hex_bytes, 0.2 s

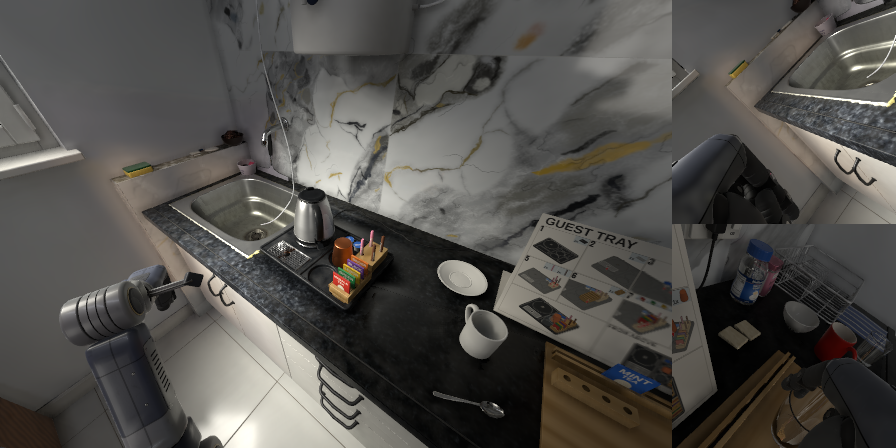R 669 467 108, 14 98 13, 91 -8 -41, 96, tips 15 -12 123, 24 104 125, 6 105 125, -10 40 66, -22 39 59. L -383 467 335, -12 97 22, 48 25 -84, 0, tips 21 -44 80, 17 -48 125, 6 -44 74, -10 -40 66, -22 -39 60. Base. Camera 1473, 0 60 80, 100 0 0

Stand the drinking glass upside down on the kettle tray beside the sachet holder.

6D6A357F485E6E39720008008008008008008008008008008008008008008008008048047FC800800800FFF800800800800800800800800800800800800800800800800800800
